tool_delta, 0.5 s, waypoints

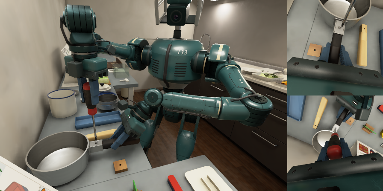R -150 198 415, 0 100 0, 88 0 -47, 29. L -91 372 434, -64 74 -22, -33 -1 94, 27. Base. Camera 1280, 1 40 92, 100 -3 0

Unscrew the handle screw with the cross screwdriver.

R503497500500500633472 L500500500500500500473 B500500500
